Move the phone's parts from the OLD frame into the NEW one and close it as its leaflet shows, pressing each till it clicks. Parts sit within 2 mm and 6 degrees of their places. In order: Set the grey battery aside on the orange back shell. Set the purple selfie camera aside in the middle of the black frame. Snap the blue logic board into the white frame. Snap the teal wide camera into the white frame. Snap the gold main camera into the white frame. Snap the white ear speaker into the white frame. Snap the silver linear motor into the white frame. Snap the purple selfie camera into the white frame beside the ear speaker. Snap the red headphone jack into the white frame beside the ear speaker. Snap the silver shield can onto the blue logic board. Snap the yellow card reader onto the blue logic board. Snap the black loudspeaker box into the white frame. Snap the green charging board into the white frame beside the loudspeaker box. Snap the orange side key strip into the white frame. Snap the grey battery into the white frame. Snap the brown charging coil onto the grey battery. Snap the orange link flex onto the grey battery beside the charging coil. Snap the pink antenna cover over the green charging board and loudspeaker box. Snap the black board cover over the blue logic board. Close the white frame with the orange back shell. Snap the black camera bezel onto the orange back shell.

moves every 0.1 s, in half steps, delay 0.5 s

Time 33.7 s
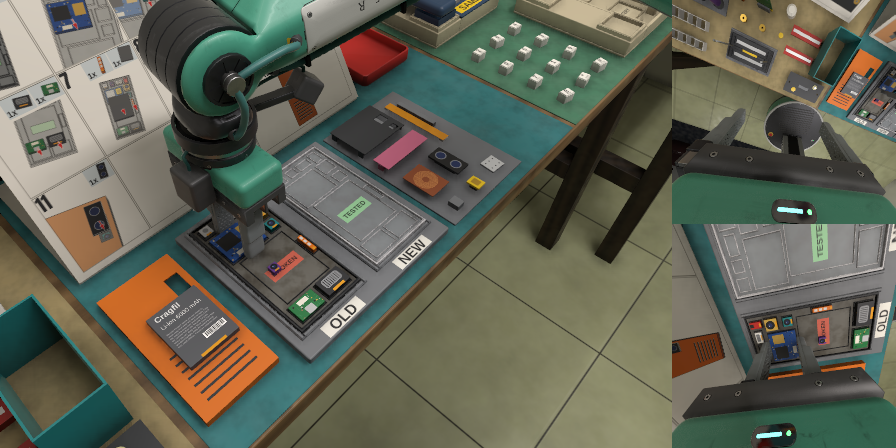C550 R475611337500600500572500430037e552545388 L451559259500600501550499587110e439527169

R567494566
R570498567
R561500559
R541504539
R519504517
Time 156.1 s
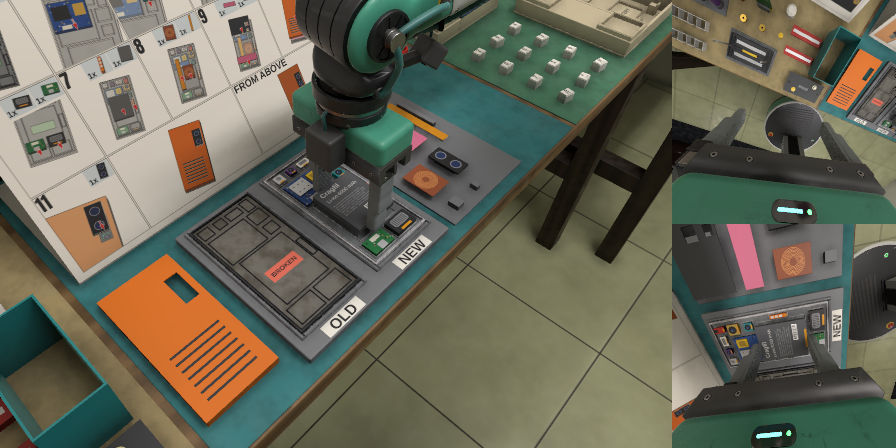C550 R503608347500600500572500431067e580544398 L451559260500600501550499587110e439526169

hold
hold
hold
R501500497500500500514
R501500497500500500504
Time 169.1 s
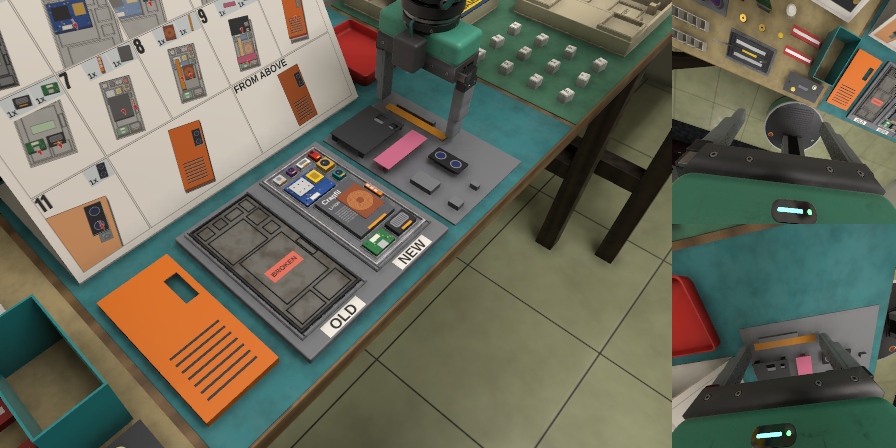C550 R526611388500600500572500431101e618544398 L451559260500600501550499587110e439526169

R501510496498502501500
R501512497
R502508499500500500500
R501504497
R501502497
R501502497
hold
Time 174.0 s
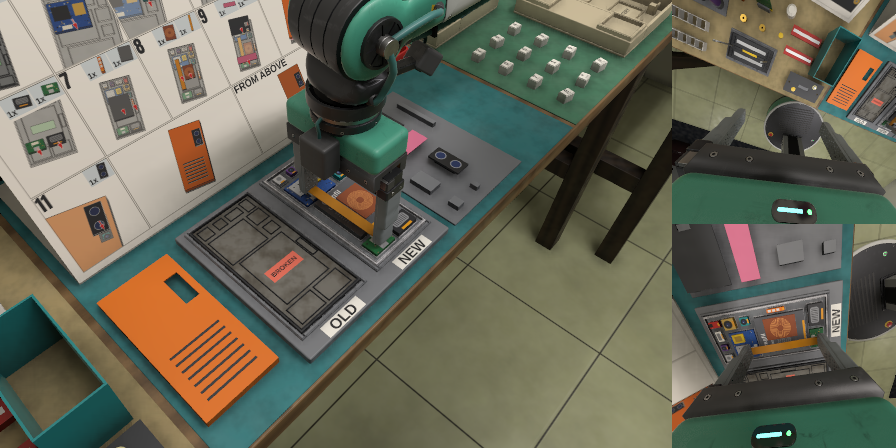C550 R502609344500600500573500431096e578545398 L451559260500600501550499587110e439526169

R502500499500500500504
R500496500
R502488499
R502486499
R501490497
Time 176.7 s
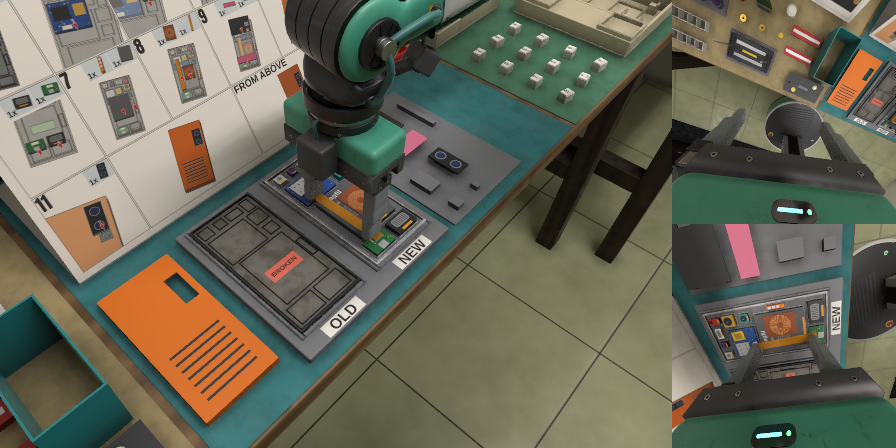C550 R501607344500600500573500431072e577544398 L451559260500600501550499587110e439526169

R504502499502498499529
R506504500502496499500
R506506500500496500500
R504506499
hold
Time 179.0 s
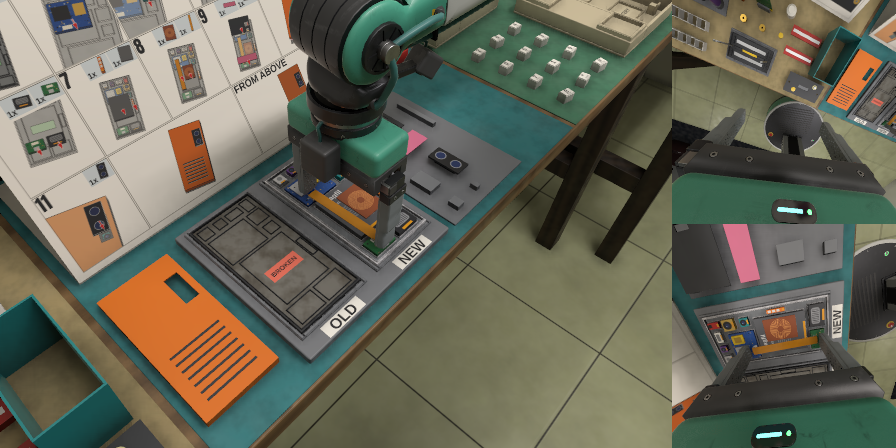C550 R502610345500600500572500431098e578544398 L451559259500600501550499587110e439526169

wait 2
R499498498500502500496
R499494498500502500509
hold
R502496499500500500497
R502498499500500500496
hold
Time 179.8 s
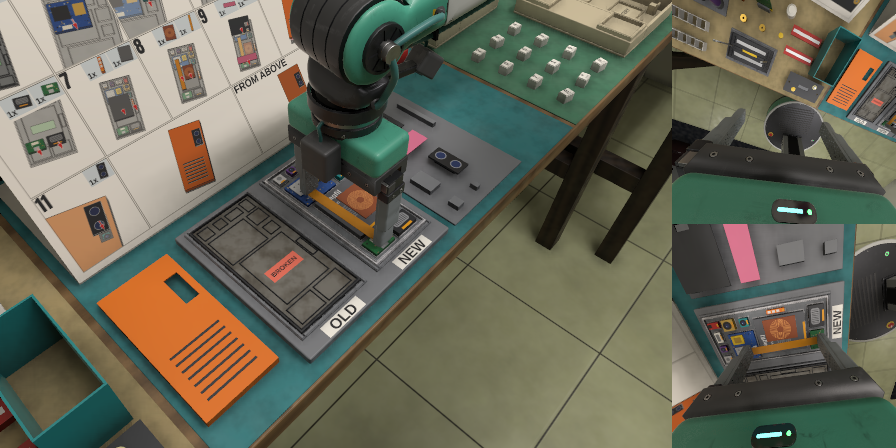C550 R502610345500600500572500431096e578544398 L451559259500600501550499587110e439526169

R502498499500500500497
hold
R502498499500500500497
hold
R501498497500500500497
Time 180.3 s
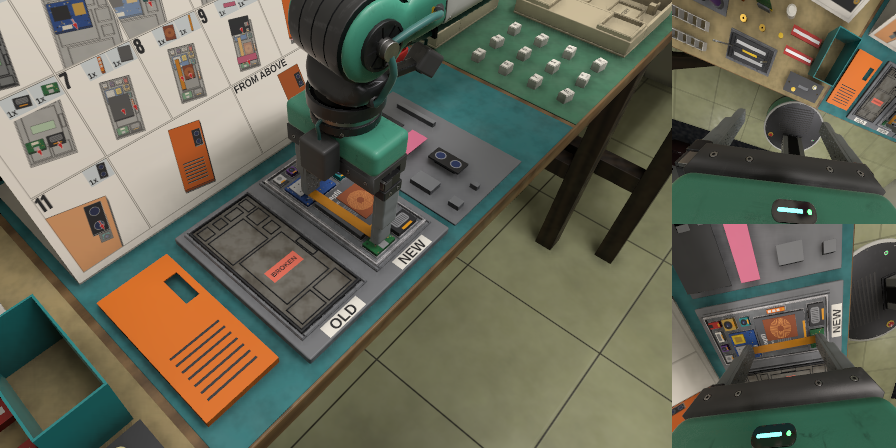C550 R502609345500600500572500431091e578544398 L451559260500600501550499587110e439526169

hold
R502500499500500500497
hold
R502498499500500500497
hold
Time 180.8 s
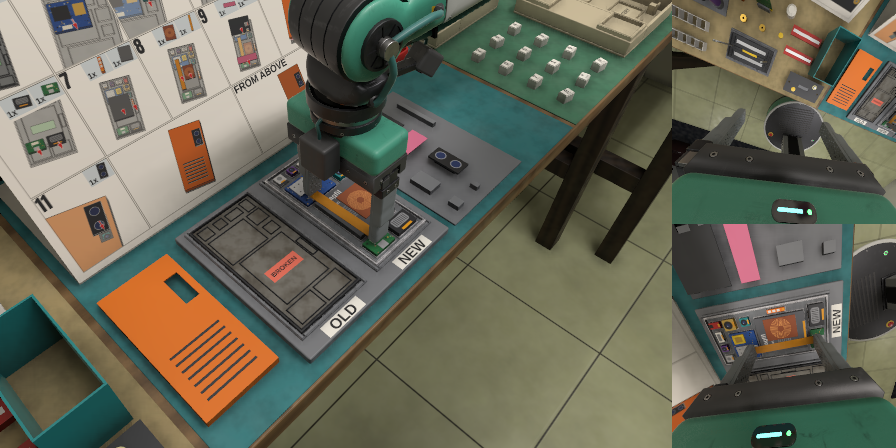C550 R502609345500600500572500431082e578544398 L451559260500600501550499587110e439526169

R501498497500500500497
hold
R502498499501500502497
hold
R502498499500500500497
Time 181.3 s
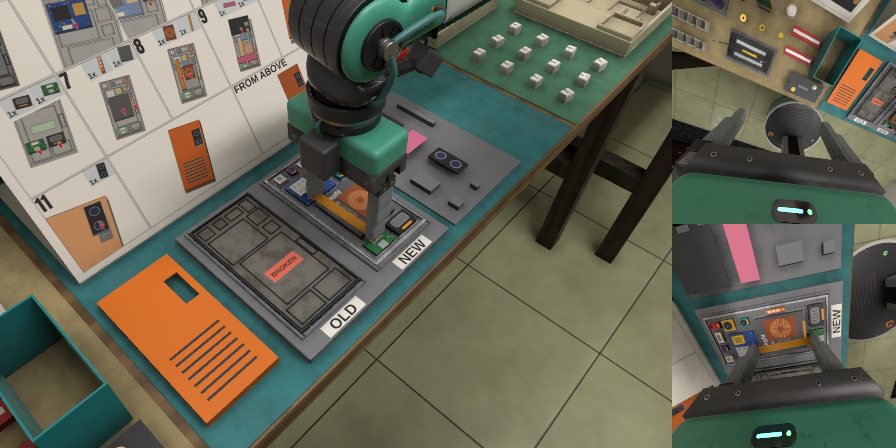C550 R502609345500600500572500431076e578544398 L451559260500600501550499587110e439526169

R499498498500500500511
R499496498
R502492499
R502488499
R502484499
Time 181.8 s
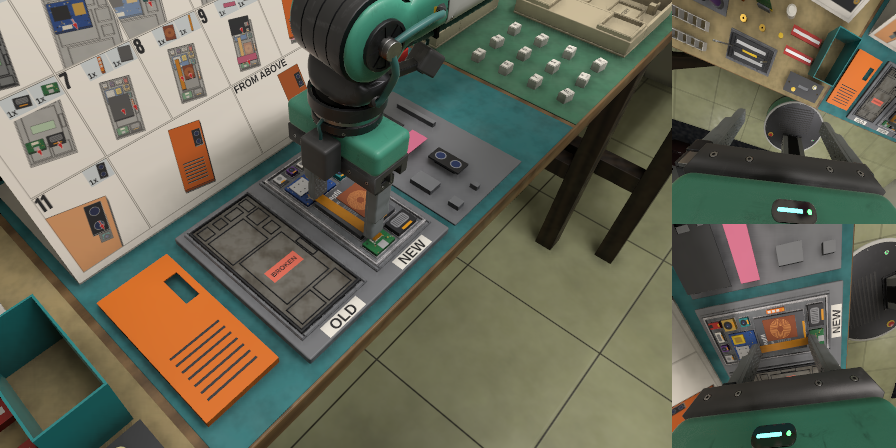C550 R502609345500600500572500431067e578544398 L451559260500600501550499587110e439526169

R506486504500490500500
R511490513500476500500
R517494524500460500500
R522496533500448500500
R528496537500438500500e542494505 Le499502504
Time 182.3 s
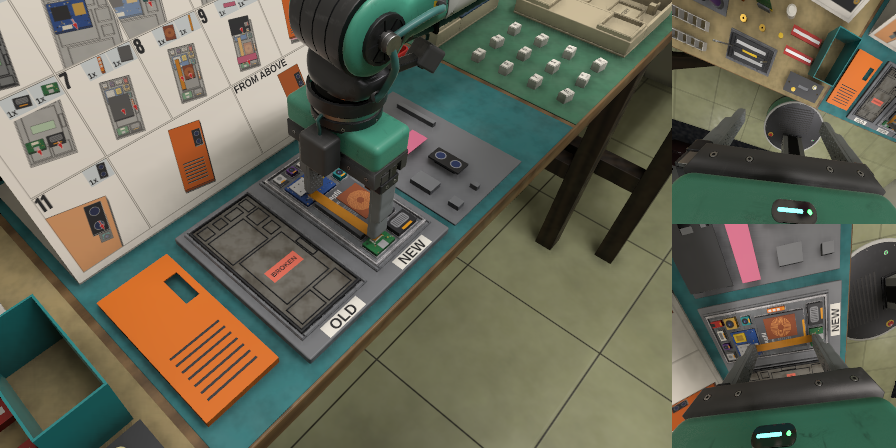C550 R502608345500600500572500430081e578544398 L451559260500600501550499587110e439526169

R529498541500430500500e546494505
R530498545500426500500e548500505
R531500547500424500500e549502502
R533502546500422500500e549498500
R533504546500424500500
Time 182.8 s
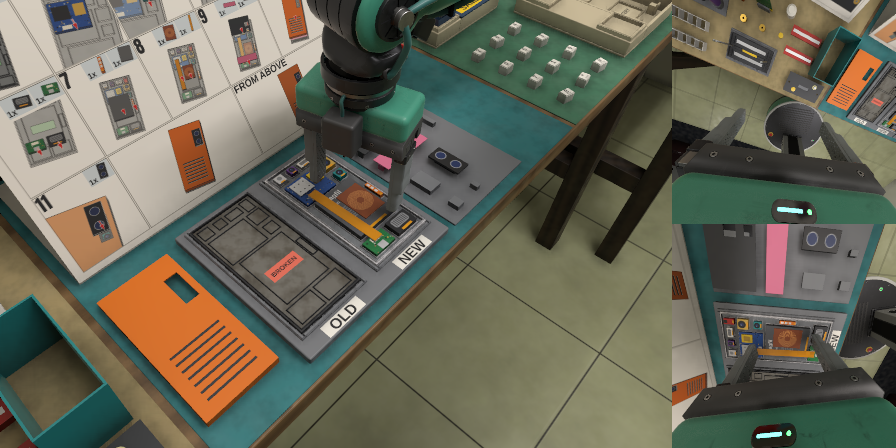C550 R506606351500600500591500458081e584543399 L451559260500600501550499587110e439526169

R530502543500430500500
R526504538500436500500
R522506533500444500500
R517506526502456499500
R512504517502472499500
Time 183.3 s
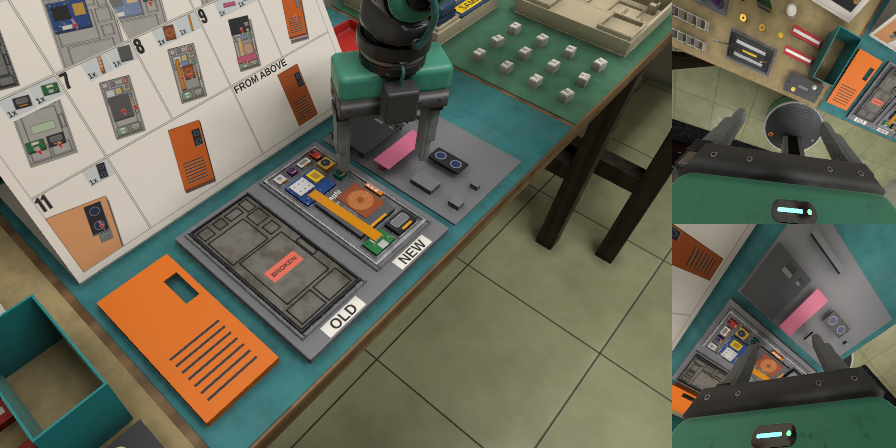C550 R514606363500600500596500526081e598542400 L451559260500600501550499587110e439526169

R506504506500488500500
R502504499
hold
hold
hold
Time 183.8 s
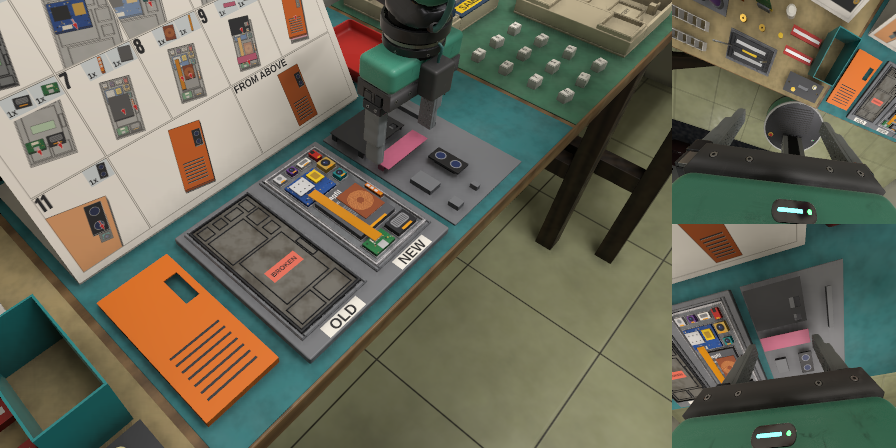C550 R520608373500600500570500571081e609543399 L451559260500600501550499587110e439526169

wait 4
R499502496
R498508494
R499512496
R501510497
R501506497
R501504497
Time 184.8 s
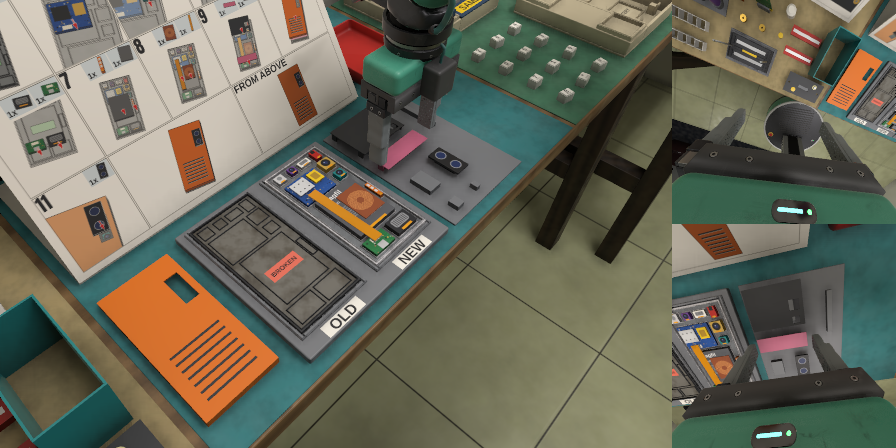C550 R520609373500600500569500572081e609544399 L451559260500600501550499587110e439526169

R502502499502498499500
hold
hold
R501498497500500500497
hold
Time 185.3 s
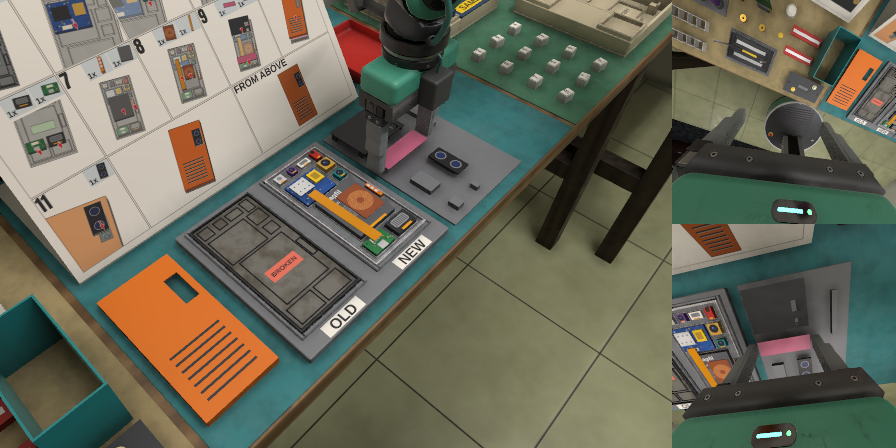C550 R520612372500600500569500572081e608544399 L451559260500600501550499587110e439526169

R499498498500500500497
hold
R502498499501500502497
hold
hold
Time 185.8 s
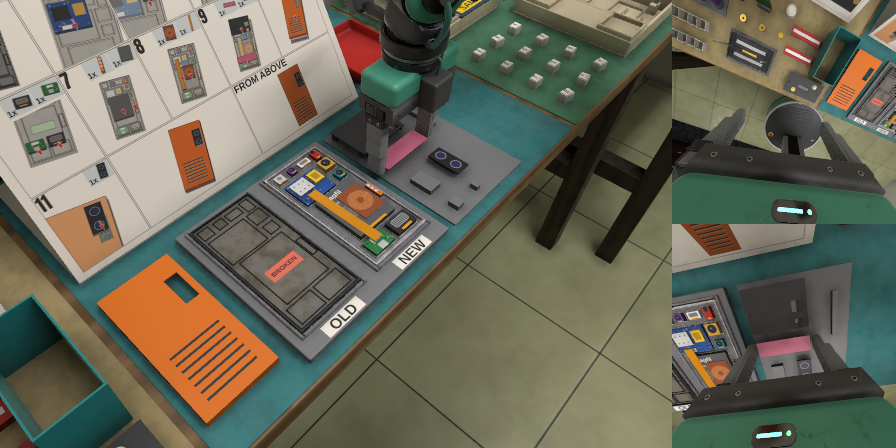C550 R520612372500600500569499573078e608545399 L451559260500600501550499587110e439526169

R501498497500500500497
hold
hold
R499492498
R500486500
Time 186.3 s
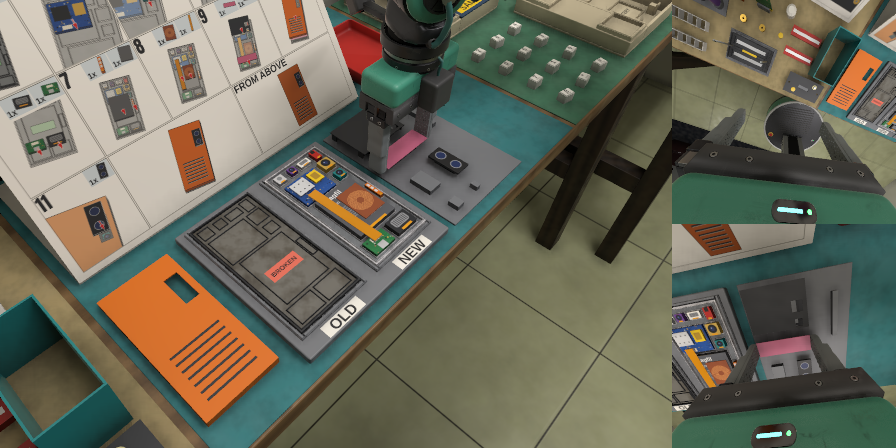C550 R520612372500600500569500573076e608545399 L451559260500600501550499587110e439526169

R502478499
R500474494
R497478473e482490502
R493488449e467492503
R489492425e452496502
R486494410e437500501
R486496403499500498500e429500501
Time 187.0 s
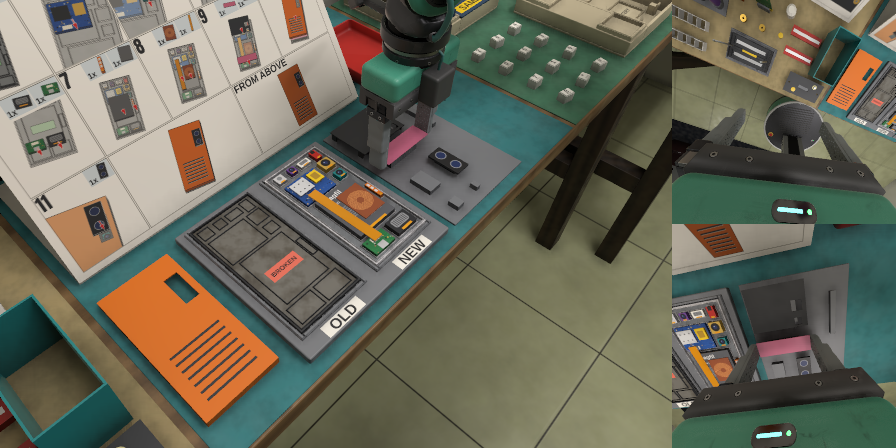C550 R520609372500600500569500573076e609544399 L451559260500600501550499587110e439526169

R488498405e425500498
R489500419500500500500e431502496
R491502437e442504492
R496504463e467502497
R500504487
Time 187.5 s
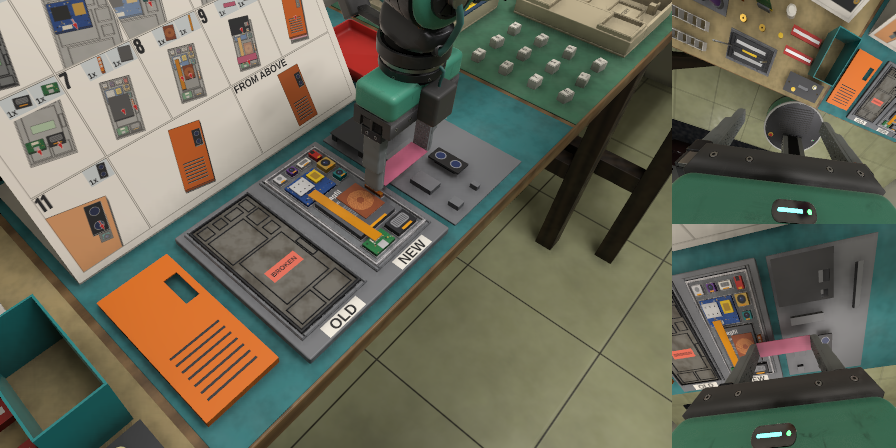C550 R517607355500600501569500573076e596542400 L451559260500600501550499587110e439526169

R502502499
hold
hold
hold
hold
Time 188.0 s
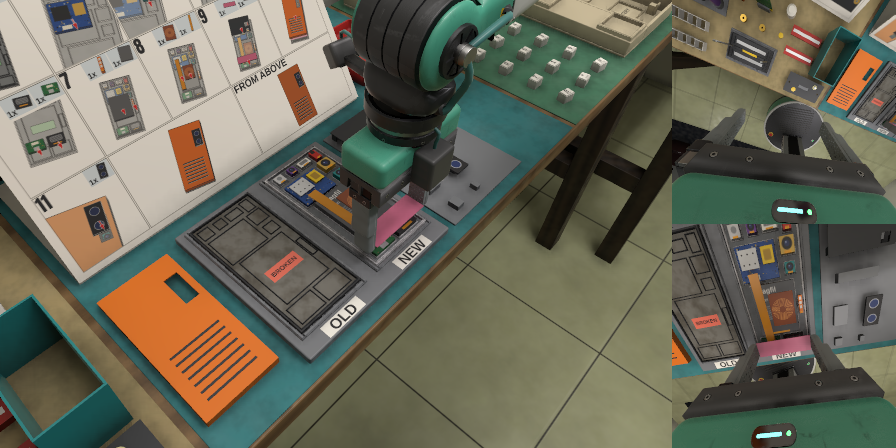C550 R514607339500600501569499572076e584543399 L451559259500600501550499587110e439526169

R499504498
R499508498
R499508498
R502506499
R502508499
R502510499
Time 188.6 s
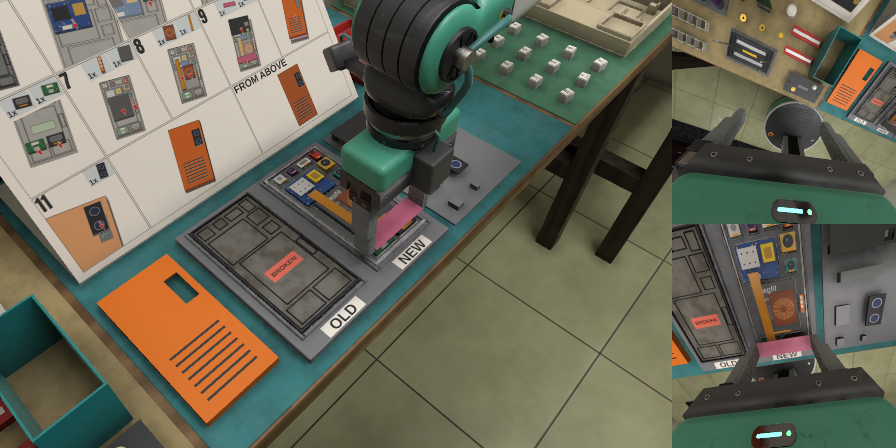C550 R514608339500600501569499572076e584543399 L451559260500600501550499587110e439526169

R501506497
hold
R501502497
R501500497
R501498497
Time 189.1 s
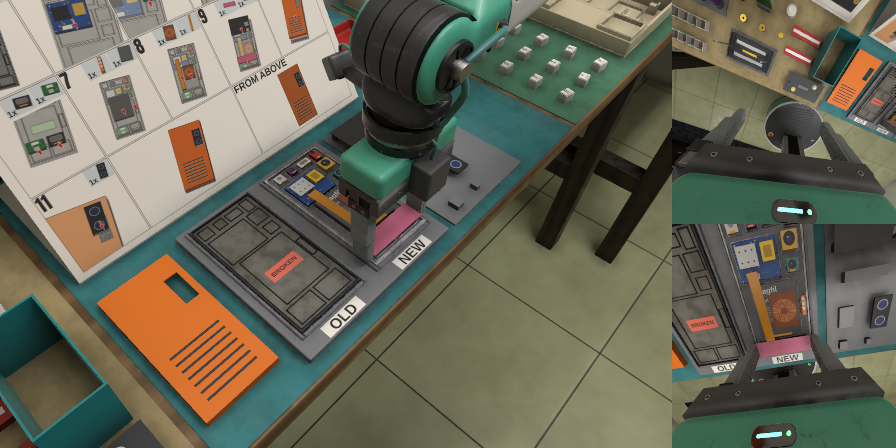C550 R514610339500600501569499572076e584544399 L451559260500600501550499587110e439526169

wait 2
R501498497500500500504
hold
R501494497
R502486499
R502484499
R502490499
hold
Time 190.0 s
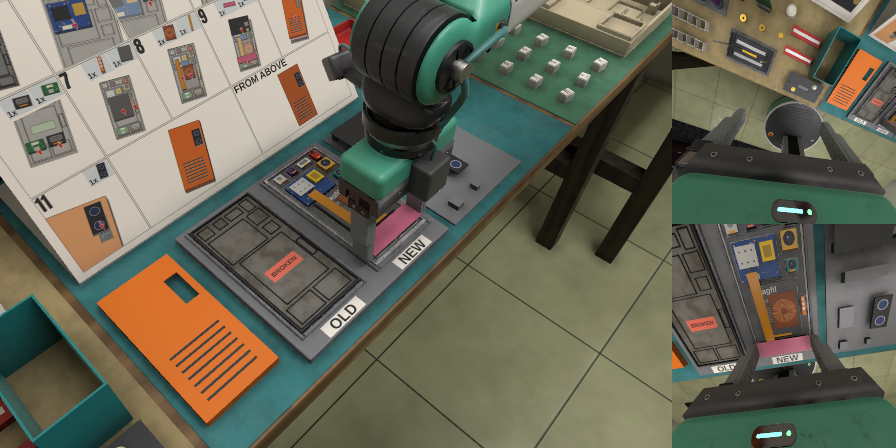C550 R514610339500600501569499572080e584544399 L451559260500600501550499587110e439526169

hold
R500494500500500500504
R501488502
R499488522500502500497
R496490544
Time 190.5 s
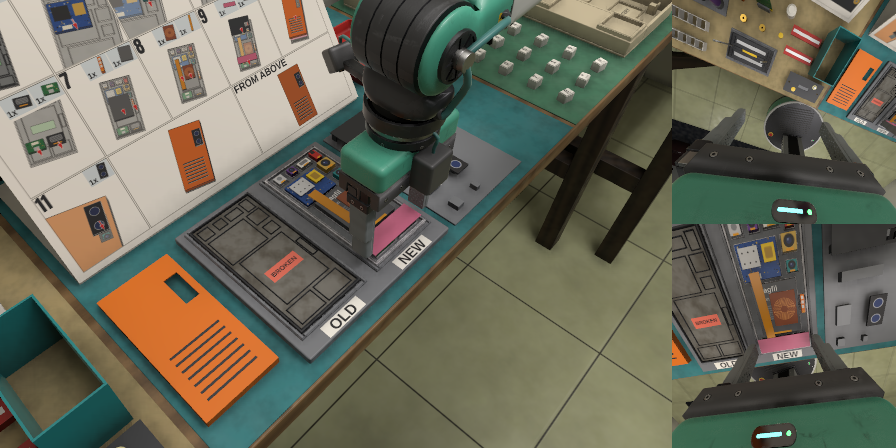C550 R514608339500600501569499572080e584543399 L451559259500600501550499587110e439526169

R494492568
R493496583
R492500594
R491502598
R491504596e530498502
